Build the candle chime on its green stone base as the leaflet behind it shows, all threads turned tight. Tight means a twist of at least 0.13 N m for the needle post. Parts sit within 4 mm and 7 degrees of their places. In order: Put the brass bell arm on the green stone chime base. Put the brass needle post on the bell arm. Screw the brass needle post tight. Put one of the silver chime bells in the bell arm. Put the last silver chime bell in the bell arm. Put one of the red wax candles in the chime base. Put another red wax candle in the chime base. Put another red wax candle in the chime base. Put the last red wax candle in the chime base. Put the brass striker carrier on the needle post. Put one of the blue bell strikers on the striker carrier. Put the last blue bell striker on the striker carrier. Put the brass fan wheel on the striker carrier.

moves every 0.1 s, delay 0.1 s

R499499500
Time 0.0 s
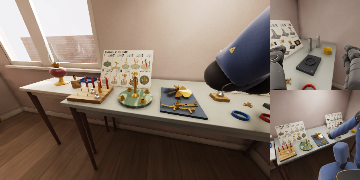C525 R644525316598508517516504401153t500408677i515590678m485590678e559430244 E537525

R499497500
R498494499e501496501
R498490499e501492502
R498486500e501488503
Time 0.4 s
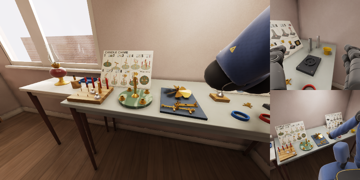C525 R644525316598508517516504401153t500408677i515590678m485590678e559430244 E537525

R499483500e502485502
R499479500e502481501
R499475500e502479499
R498472500e502478497
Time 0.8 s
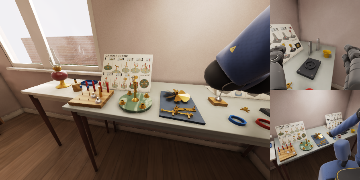C525 R644525316598508517516504401153t500408677i515590678m485590678e558431244 E537525

R498474499e502479498
R499478499e502480501
R499480500e502481503
R499479500e502481502
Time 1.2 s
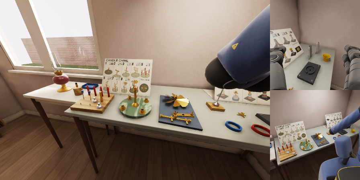C525 R644523316598508517516504401153t500408677i515590678m485590678e559430242 E537525

R498477500e501480501
R498477500e501480501
R498478500e502480502
R499478500e502480502
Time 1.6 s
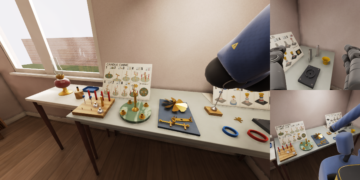C525 R644523316598508517516504401153t500408677i515590678m485590678e558430242 E537525

R499479500e502480503
R498478499e502480502
R498478499e502480502
R498477500e502480501
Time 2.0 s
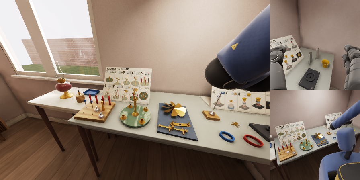C525 R644523316598508517516504401153t500408677i515590678m485590678e559430242 E537525

R499478500e501481502
R499478500e501480501
R498479500e502481502
R498478500e502481501
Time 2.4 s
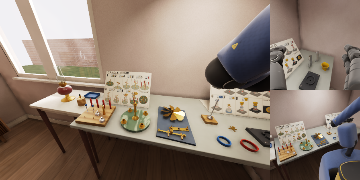C525 R644523316598508517516504401153t500408677i515590678m485590678e558430242 E537525

R498479500e502481502
R498479499e502481502
R498479499e502481502
R499478500e502480501
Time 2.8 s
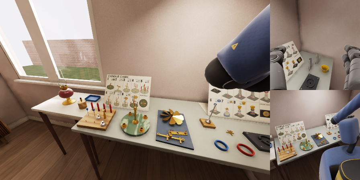C525 R644523316598508517516504401153t500408677i515590678m485590678e558430242 E537525

R499479500e502481503
R498478500e502481502
R498477500e502480501
R498478499e502480502
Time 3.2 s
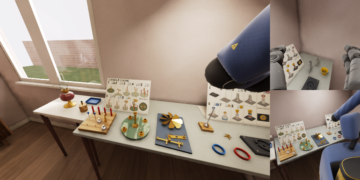C525 R644523316598508517516504401153t500408677i515590678m485590678e558430242 E537525

R498479499e502480503
R498481500e501481505
R498484500e501483508
R498489500e502489506
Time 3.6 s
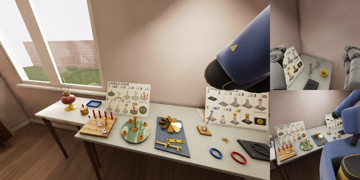C525 R644524316598508517516504401153t500408677i515590678m485590678e558431243 E537525

R499493500e502495502
Re502500500
hold
hold
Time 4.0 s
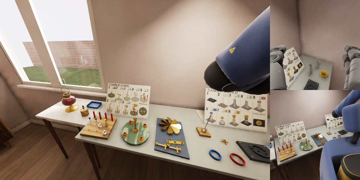C525 R644525316598508517516504401153t500408677i515590678m485590678e558430244 E537525

hold
hold
B499500502
B496498509
B492496520
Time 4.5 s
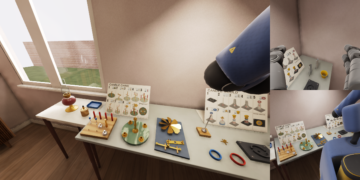C525 R644525316598508517516504401153t500408677i515590678m485590678e558430244 E537525

B487494533
B482491544
B478489554
R498498499 B476487563
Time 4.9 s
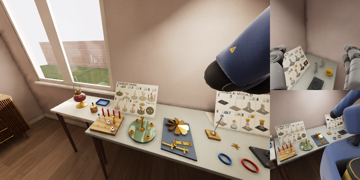C525 R644525316598508517516504401153t500408677i515590678m485590678e558430243 E537525

B473485569
B471484573
B470484576
B470484576
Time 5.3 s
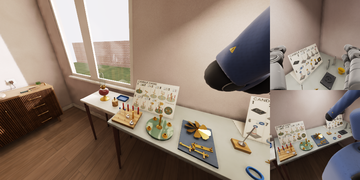C525 R644525316598508517516504401153t500408677i515590678m485590678e558430243 E537525

B470484574
B472485571
B474486565
B477488557
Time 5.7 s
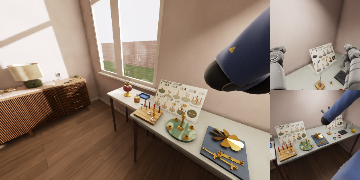C525 R644525316598508516516504401153t500408677i515590678m485590678e559430244 E537525

B481490548
B485493537
B490495525
B495497513
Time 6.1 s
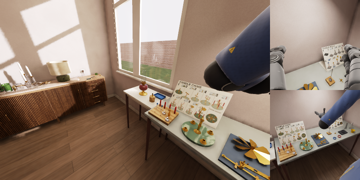C525 R644525316598508516516504401153t500408677i515590678m485590678e558430244 E537525

hold
hold
hold
hold
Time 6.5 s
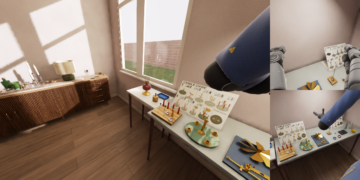C525 R644525316598508517516504401153t500408677i515590678m485590678e558430244 E537525

E497501
E480504
E450510
E416517
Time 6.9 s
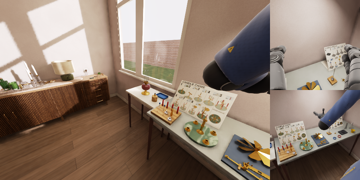C526 R642525319598508519519504402153t500408677i515590678m485590678e558430245 E536526

E390522
E378525
E383524
E405519
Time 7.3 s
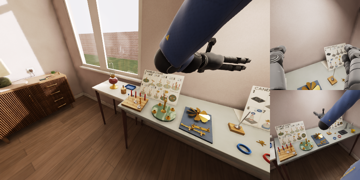C530 R592523371582508557557504418153t500408677i515590678m485590678e545428269 E512530

E440512
hold
hold
hold
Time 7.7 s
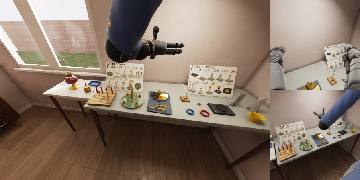C534 R541521394559508580580504440153t500408677i515590678m485590678e529426282 E494534

hold
hold
hold
R501506499t500503500i500497500m500497500
R503514499499500500500t500512500i500489500m500489500
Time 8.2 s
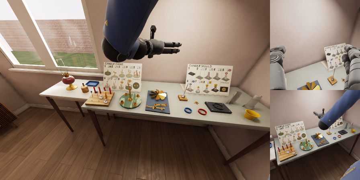C534 R539521395558508581581504441153t500408677i515590678m485590678e528426283 E493534

R504523499495499501500i500488500m500488500
R505529499491498501500t500510499i500489499m500489499
R506535499487498502500t500508499i500490499m500490499e525503517
R505538499484497502500t500507500i500490500m500490500e532503518
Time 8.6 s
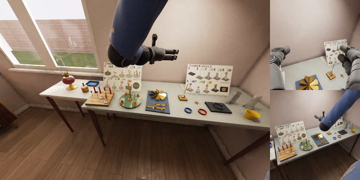C534 R541533395557516581582499443133t500421677i515576678m485576678e531428289 E493534

R504538498483496502500t500506500i500495500m500495500e539503519
R505537499483496503500t500506500i500496500m500496500e544504519
R505536499483495504500t500503502i500493501m500493501e548506518
R505535499484494504500t500498500i500498500m500498500e550508518
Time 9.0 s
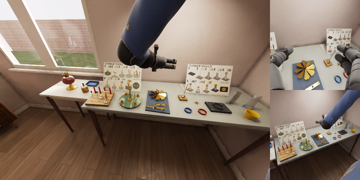C534 R543551395552538577585488449117t500430677i515568678m485568678e545429296 E493534

R505533499484494504500t500502500e551510518
R505533499484493504500t500511500i500492500m500492500e552513517
R505534499484493504500t500503500i500501500m500501500
R505534499484492504500
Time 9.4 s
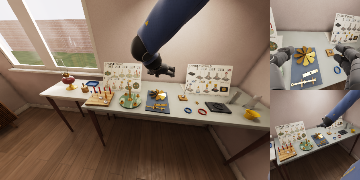C534 R545568395542558570590482461106t500435677i515563678m485563678e565433303 E493534

R505533500485492505500t500496499
R505533500485492505500
R505534499485491505500
R505536499486491505500e558534520
